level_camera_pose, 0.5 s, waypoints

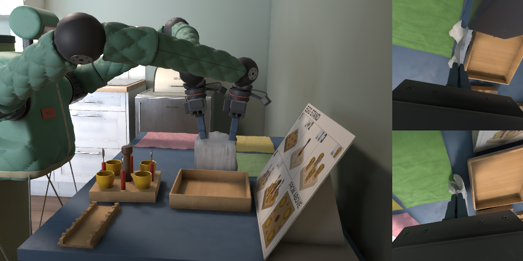R 121 278 1169, -13 99 3, -10 1 -100, 2. L 27 277 1178, 18 98 -5, -10 -4 -99, 3. Base. Camera 419, 0 22 98, 100 -2 0
R530569542487599503490501400002 L507569544518598495490496401003 B500500500

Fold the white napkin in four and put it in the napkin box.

R530571531486599506490505401000 L506571534515599493491495401000
